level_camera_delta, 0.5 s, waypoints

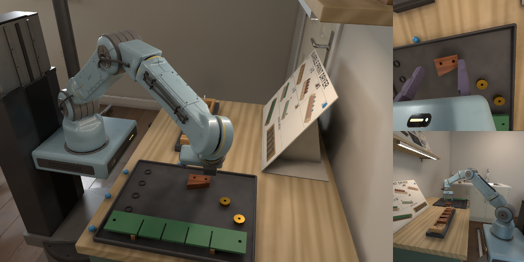R 53 506 631, 8 86 50, 99 0 -16, 69. Base. Camera 575, 1 53 85, 100 -2 0

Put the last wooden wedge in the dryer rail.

R498535502 B500500500
